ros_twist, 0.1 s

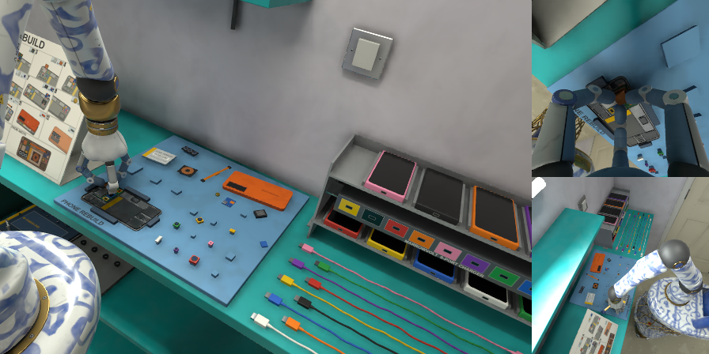R 416 167 827, 0 0 -100, 49 -87 0, 16, tips 0 -17 133, 14 8 133, -13 8 134. Base. Camera -34 -390 1375, 76 30 -57, 47 -87 17

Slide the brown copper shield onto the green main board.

twist: {linear: {x: 0.000, y: -0.006, z: -0.023}, angular: {x: -0.02, y: -0.09, z: 0.08}}
gripper: {position: 0.001}
thumb: {thumb_x: 0.000, thumb_y: 0.000, thumb_z: 0.000}
index: {index_x: 0.000, index_y: 0.000, index_z: 0.000}
middle: {middle_x: 0.000, middle_y: 0.000, middle_z: 0.000}
cmd_vel: {linear: {x: 0.000, y: 0.000}, angular: {z: 0.00}}
